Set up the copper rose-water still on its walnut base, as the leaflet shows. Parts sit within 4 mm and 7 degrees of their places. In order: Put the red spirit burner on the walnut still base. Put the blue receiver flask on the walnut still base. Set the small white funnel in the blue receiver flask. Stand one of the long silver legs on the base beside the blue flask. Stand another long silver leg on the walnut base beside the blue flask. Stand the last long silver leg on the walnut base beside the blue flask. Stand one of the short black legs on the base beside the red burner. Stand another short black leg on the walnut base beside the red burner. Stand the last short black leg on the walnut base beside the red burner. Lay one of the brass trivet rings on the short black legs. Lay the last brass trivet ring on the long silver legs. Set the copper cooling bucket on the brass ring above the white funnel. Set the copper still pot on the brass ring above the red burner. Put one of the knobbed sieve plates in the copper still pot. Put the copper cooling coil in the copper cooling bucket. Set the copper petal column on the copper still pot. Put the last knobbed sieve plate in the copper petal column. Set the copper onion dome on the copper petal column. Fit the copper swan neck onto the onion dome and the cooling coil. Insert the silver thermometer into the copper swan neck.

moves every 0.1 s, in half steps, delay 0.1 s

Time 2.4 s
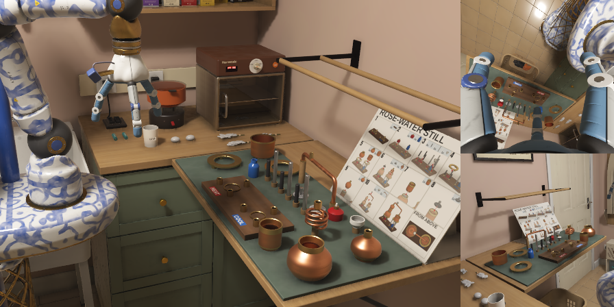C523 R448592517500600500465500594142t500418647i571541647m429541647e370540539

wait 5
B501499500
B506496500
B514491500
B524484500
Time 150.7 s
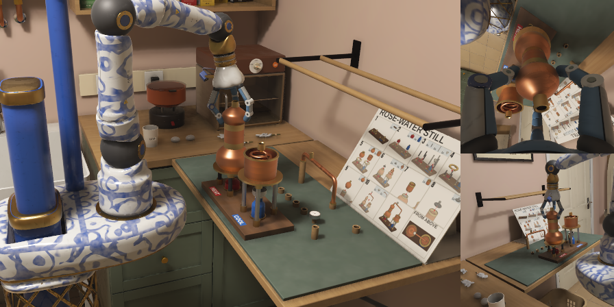C523 R508612590519598498591483537065t500460646i536521646m465520646e438537535

R500500500t500511497i485492496m515492496
R500498500500500500500t500504499i495497499m505497499
Rt500499500i501500500m499500500
Rt500499500i501501500m499501500
Rt500498500i501501500m499501500
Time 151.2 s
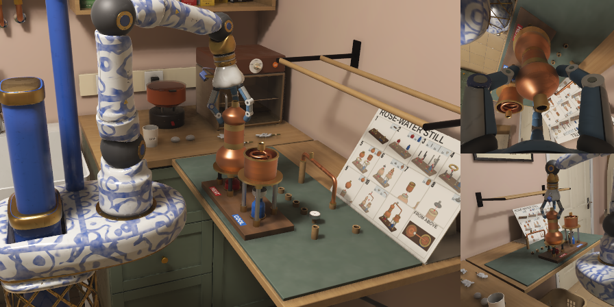C523 R508612590519598498591483537068t500459646i537522646m463521646e438537535

R500498500t500498500i502501500m499501500
R500488500t500494500i505503500m495503500
R500476500t500492500i507504500m493504500
R500458500i505502500
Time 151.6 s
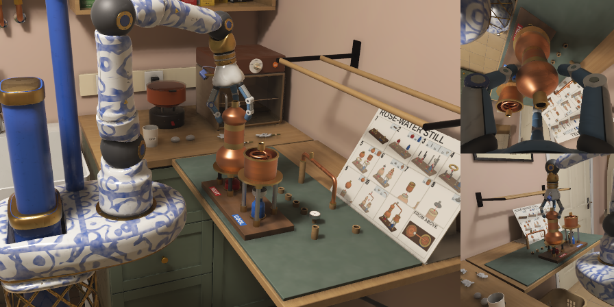C523 R508610590519598498591483537076t500454646i540524646m460523646e438537535

R500444500
R500440500i501500500
R500446500
R500460500
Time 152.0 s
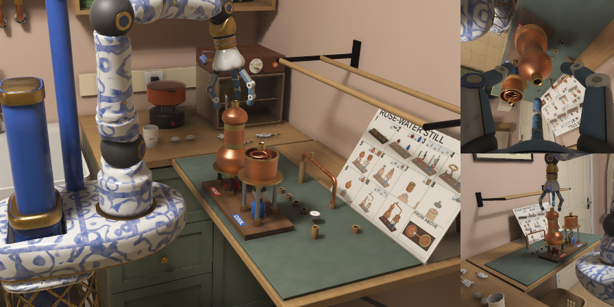C523 R508599590519598498591483537085t500449646i544525646m456526646e438537534

R500474500
R500488500
hold
hold
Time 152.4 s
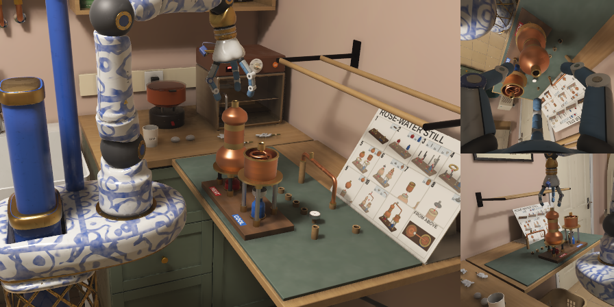C523 R508594590519598498591483537085t500449646i544525646m456526646e437537534

R507492495500498500500t500503500i497499500m503498500
R513488490499494498500t500505500i496497500m505497500
R526496483499486496500t500505500i496497500
R539508480498478494500t500505500i496497500m504497500
R559522476497472493500t500502500
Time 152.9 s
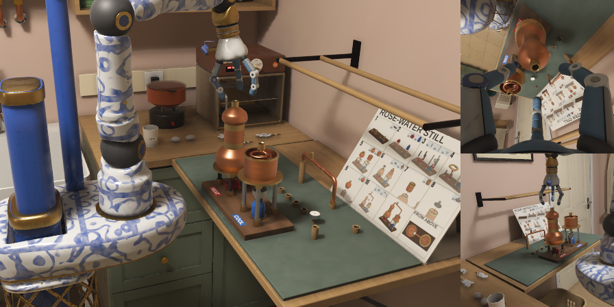C523 R511593588520598499589482541077t500453646i541523646m460523646e438537534

R573534477498466490500t500507500i490495499m509495499
R583540486497462488500t500501500i498499500m502499500
R587542496497462488500t500508499i491495499m509495499
R588546504496462491500t500498501i503502501m497502501
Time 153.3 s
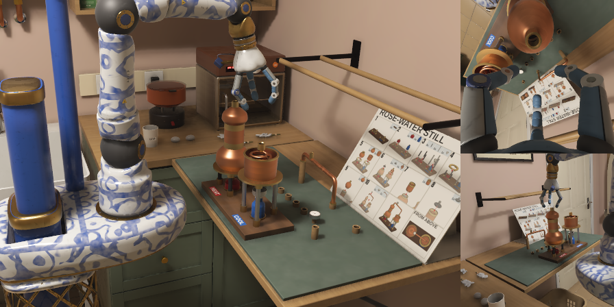C523 R525599584526597503576478562064t500459646i534520646m465520646e440537539

R587552506496462489500t500498501
R585556507497462488500
R583560508499462487500i502501500
R585566507499462487500
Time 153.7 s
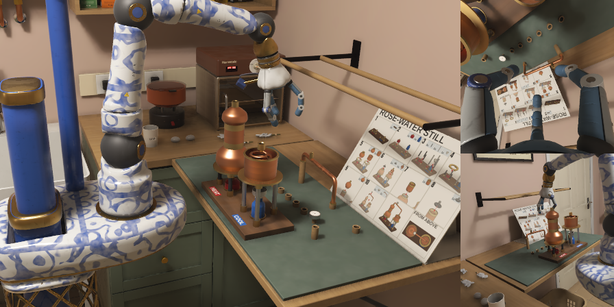C523 R543610585530595508554476581068t500458647i536521647m463521647e447537557

R585570507497464488500
R585574507497464488500
R581574509497464488500e579538537
R566572508498470490500e571538526
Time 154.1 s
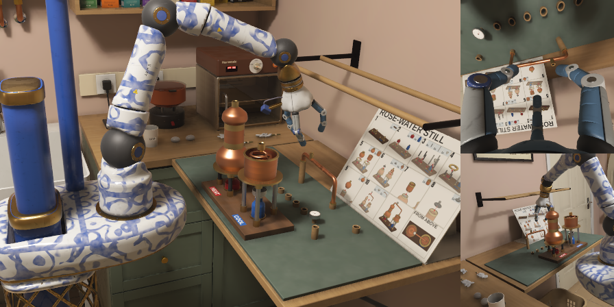C523 R561625587534593515528475593069t500457647i537521647m463522647e462543572

R549564509499478492500
R526548507502488495500
R510534503
R501518502
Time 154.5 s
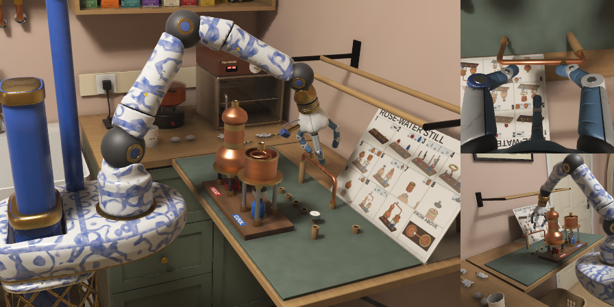C523 R572638588535591520511475596069t500457647i537521647m463522647e474550576

hold
hold
R498500501
R498502501
R498510501498498501500
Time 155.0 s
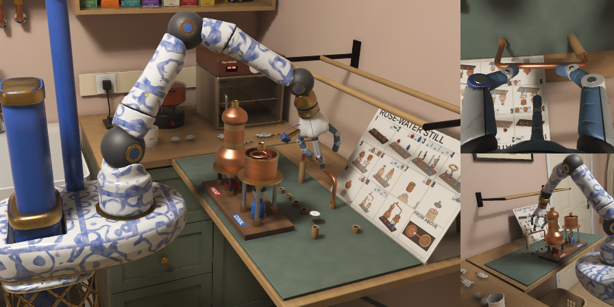C523 R572640588536591520511474596069t500457647i537521647m463522647e475550575

R498520501
R500532500
R500540500
R500536500
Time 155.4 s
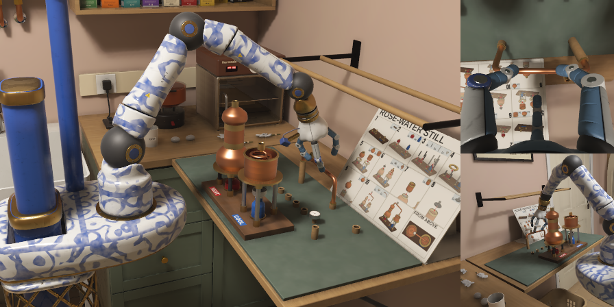C523 R572644589535591520510475596069t500457647i537521647m463522647e476551576

R500522500
R499510498
hold
R500500500
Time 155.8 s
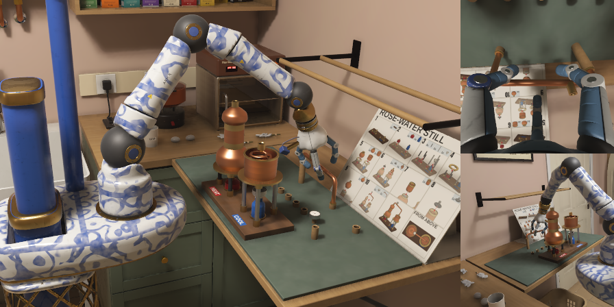C523 R572650588535591520510475596069t500457647i537521647m463522647e478553576

hold
Rt500512500i491495500m509495500
Rt500514500m505497502
Rt500514499i491495500m508495500
Ri492495500m509495500
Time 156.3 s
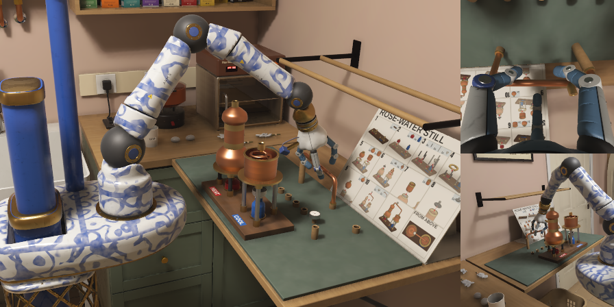C523 R572650589535591520510475596055t500467647i531518647m468519647e478553576

Rt500503500m510494499
Rm509495499
Rm510494498
Rm510494498
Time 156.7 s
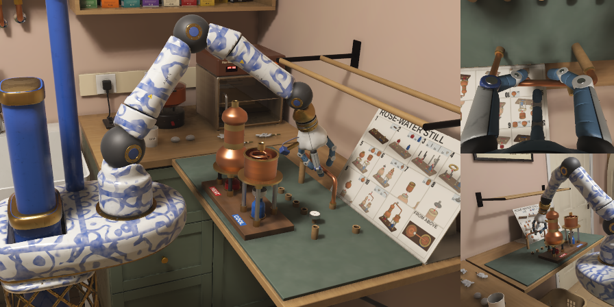C523 R572650589535591520510475596037t500473647i524514647m477513647e478553576

Rm509495498
Rm509495497
Rm509495497
Rm509495496
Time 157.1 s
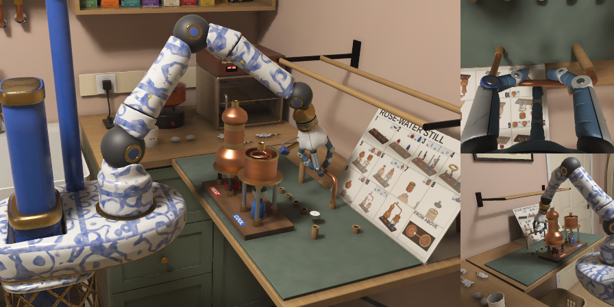C523 R572650589535591520510475596029t500473647i523513647m488507645e478553576

Rm509495496
Rt500501499i499501499m510494494
Ri498501499m509495495
Rt500502498i497502499m509495495
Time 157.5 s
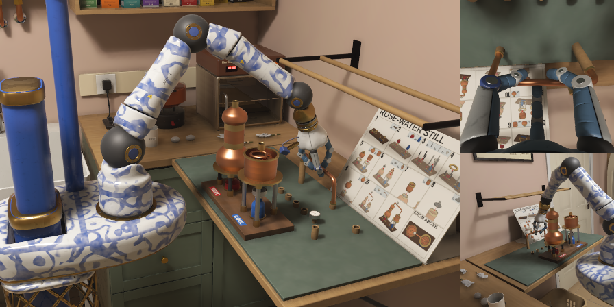C523 R572650589535591520511475596026t500473647i524513647m492505644e478553576

Rt500503498i496502499
Rt500504499i495503499
hold
R500498500
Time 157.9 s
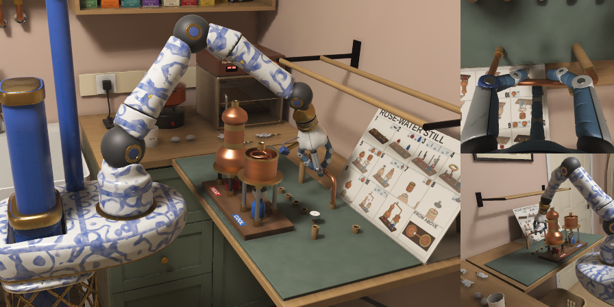C523 R572650589535591520511475596026t500473646i523513646m492504643e478553576

R500486500
R500472500
R496462500
R490454497
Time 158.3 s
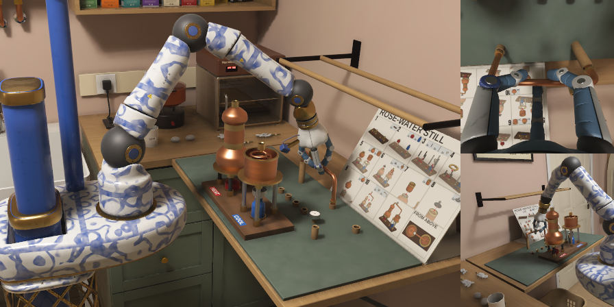C523 R572647589535591520510475596026t500474646i523514646m492505644e477552576

R475438491e459472488
R458424482501500497500e441462476
R442418478
R436420474
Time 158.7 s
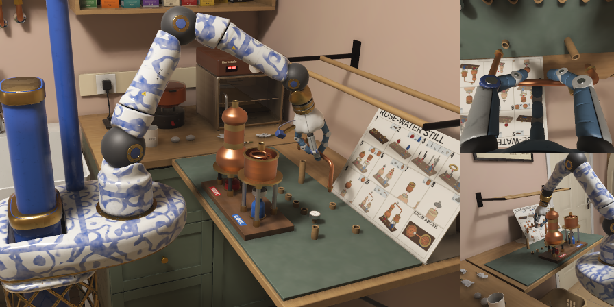C523 R567635587536591520510475596026t500474646i523514646m492505644e469546573

R433420473500498500500
R431420472
R431418472
R431418472
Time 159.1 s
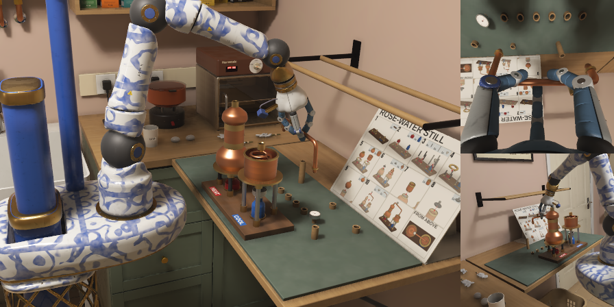C523 R553617581537590521509474596026t500474646i523514646m492505644e452538559

R431420472
R428422471
R425424469500500500500
R424428470
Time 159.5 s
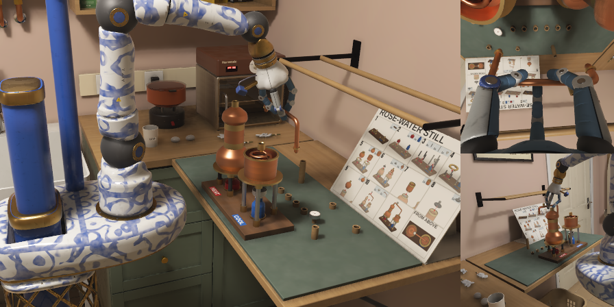C523 R538601575537590521509474596026t500474646i523514646m492505644e438537538

R426438471500498500500
R431452474
R444476479
R459496484
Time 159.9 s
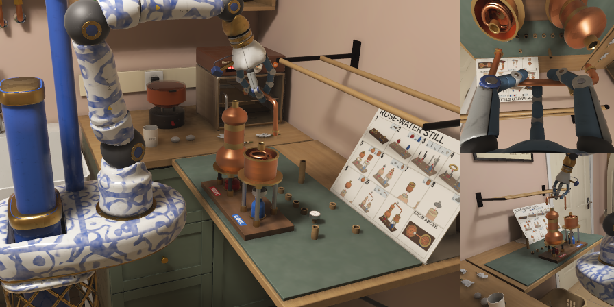C523 R523588569538590522508473596026t500474646i523514646m492505644e425540524

R477512492
R490520497
R498514501
hold
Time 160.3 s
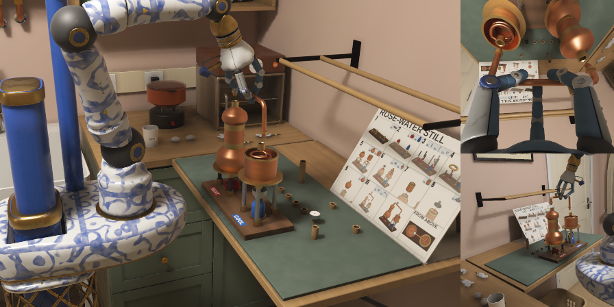C523 R517589567538590522508474596026t500474646i523514646m492505644e420543520

hold
R502504499499502503500
R503510497500504504500
R503516497500502504500
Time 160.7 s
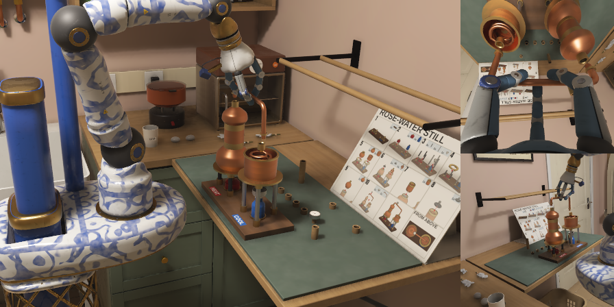C523 R517590567537590521509474596026t500474646i523514646m492505644e421542520

R499520498499502503500
R500522500
R501518502
R500510500
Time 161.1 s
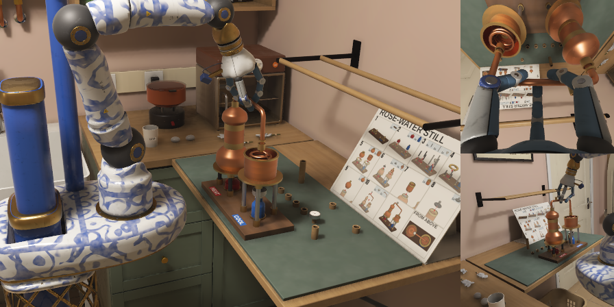C523 R518594567535591520511475596026t500474646i523514646m492505644e421542521

hold
hold
hold
Rt500500501i500499500m507496496
R500498500t500499500i500499500m502498499
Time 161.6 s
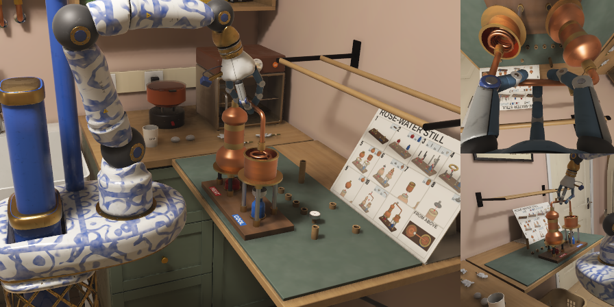C523 R518596567535591520511475596026t500474646i523514646m492505644e421542521

Ri500501500m499500500
Rt500499499i500502500m499501500
Rt500499500i501503500m498501500
R500498500t500498500i502503500m498501500
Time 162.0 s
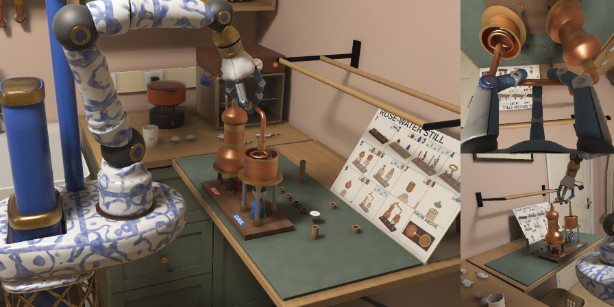C523 R518595567535591520511475596029t500472646i525513647m490506644e421542521

R500486500t500494500i505504500m493504500
R500472500t500489500i510506500m482510502
R500460500t500487500i512507500m478513502
R504454499t500492500i509505500m482510502
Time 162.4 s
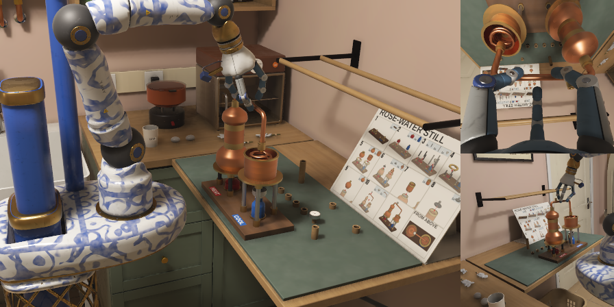C523 R518592566535591520511475596048t500464646i532519647m479512645e421542521

R519462494499498503500t500498500i504502500
R540478488496498506500i500499500m495503500
R565502480493496509500i498499500
R582524474492496512500i498499500
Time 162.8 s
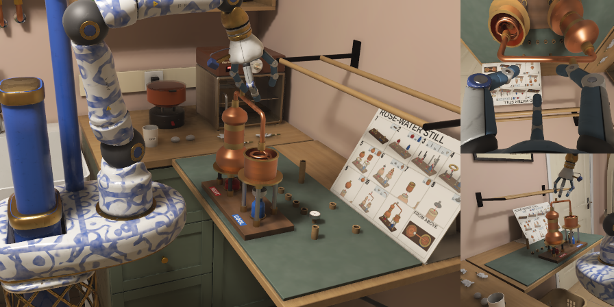C523 R523585565532593519510477597066t500459646i537521647m465520647e426540525

R586546468492496512500
R582564463490496513500
R573578462489496511500
R566588465489496511500
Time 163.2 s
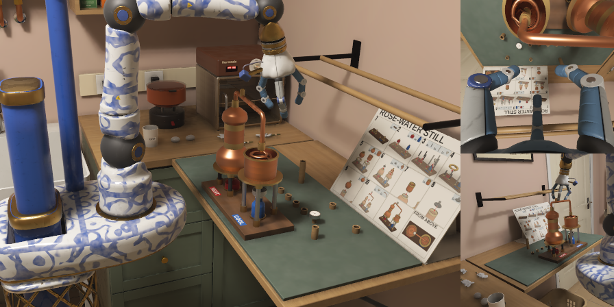C523 R540596558522597514509484598066t500459646i536521647m465521646e443536545

R560592467489496511500
R557596471491496510500
R552602475491496510500e595546555
R548604481491498510500
